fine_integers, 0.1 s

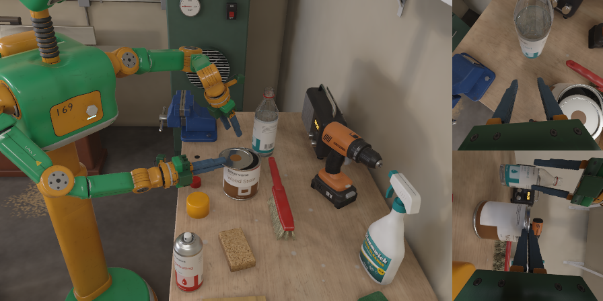R 381 263 1001, 42 91 -1, 0 1 100, 2. L 303 398 1014, 4 42 -91, 99 -10 0, 42. Camera 944 -365 1665, -53 61 -59, 74 67 3
38068,26307,100096,4322,19927,19708,225,30281,39764,101388,-20897,-18851,-4628,4200

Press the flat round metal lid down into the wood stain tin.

37944,26273,100206,4320,19926,19717,0,30267,39754,101395,-20895,-18851,-4632,4200
